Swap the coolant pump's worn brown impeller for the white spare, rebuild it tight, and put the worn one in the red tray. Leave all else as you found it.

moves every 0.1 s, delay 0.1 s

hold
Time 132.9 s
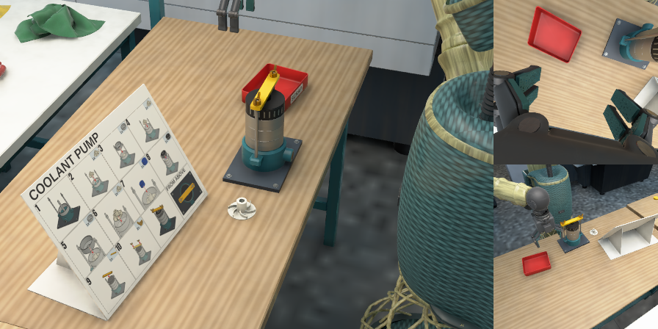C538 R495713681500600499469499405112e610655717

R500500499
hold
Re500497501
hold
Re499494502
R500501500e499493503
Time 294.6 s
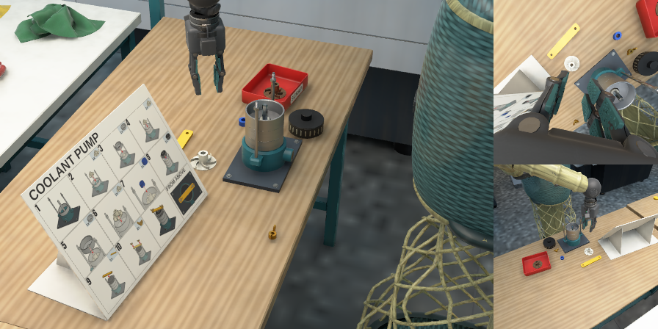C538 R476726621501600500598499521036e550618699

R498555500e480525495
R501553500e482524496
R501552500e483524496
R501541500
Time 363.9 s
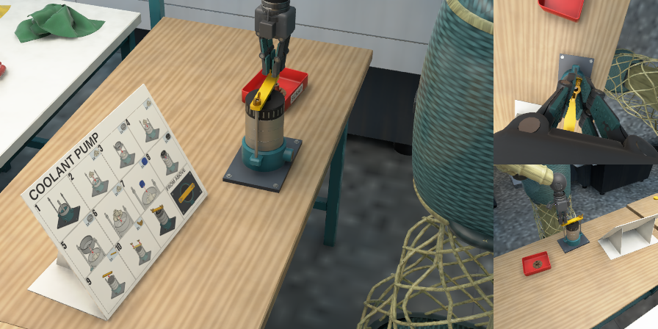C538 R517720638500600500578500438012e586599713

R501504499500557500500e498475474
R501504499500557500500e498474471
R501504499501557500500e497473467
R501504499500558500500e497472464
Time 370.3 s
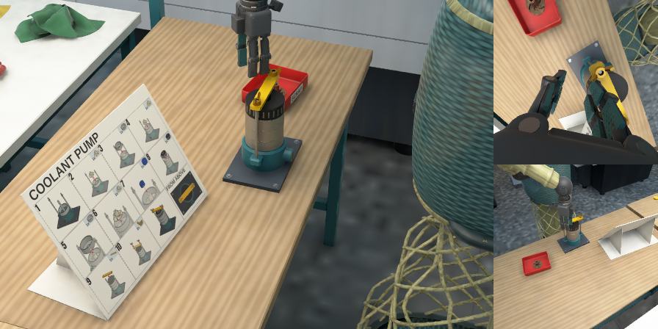C538 R504720642501600500546500411044e581598708

R509500513500491500500
R520500513500491500500
R525500515500491500500
R525500517500491500500
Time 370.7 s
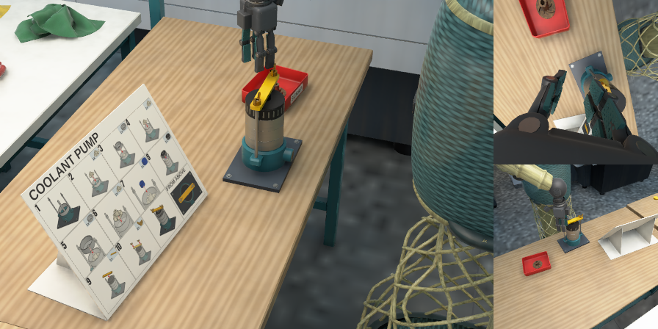C538 R511721648500600500557499418044e589600715

R520500512501491500500e521506516
R515500503501491500500
R513500493500491500500
R513500486500491500500
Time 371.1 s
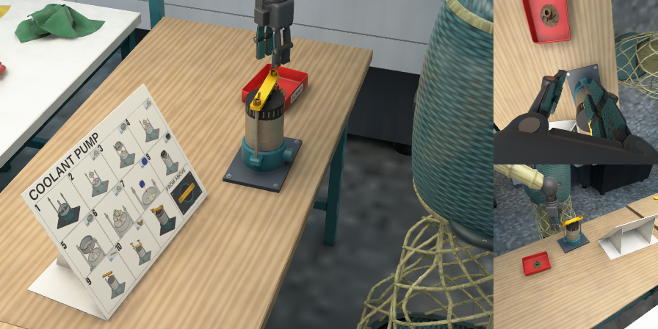C538 R518721651500600500568500426043e596602720

R510499482500491499500
R504499482500491499500
R499500488500494500500
hold
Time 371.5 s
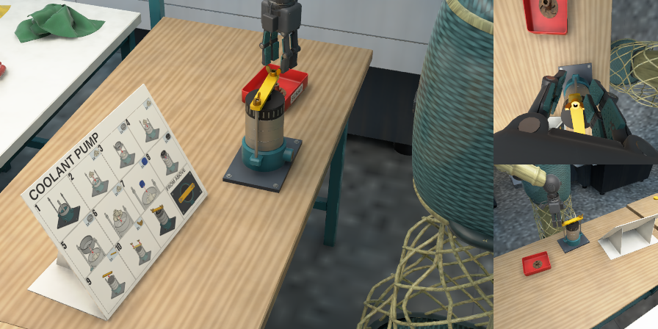C538 R520721645500600500576500435044e593600718

R500500498
hold
hold
hold
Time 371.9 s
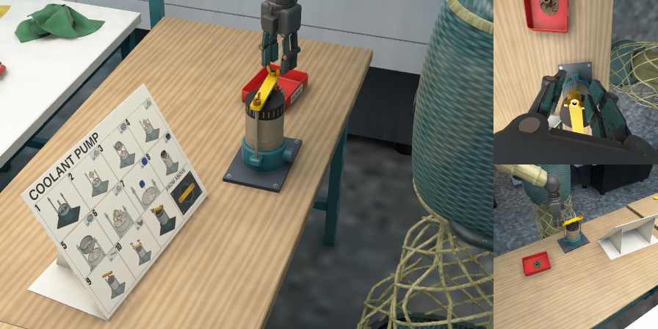C538 R520721644500600500576500435044e593600717

hold
R491500489500496500500e486501494
R482500478500492500500e473501486
R478500472500491500500e469499481
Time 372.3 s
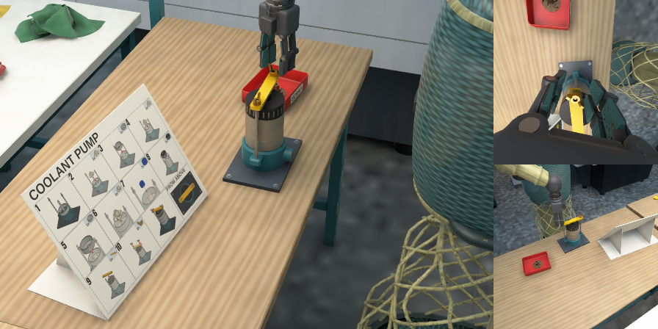C538 R517721640500600500580500440044e587600715

R480500472500491500500e471500482
R484500480500491500500e477503488
R485500491500491500500
R483500500500491500500
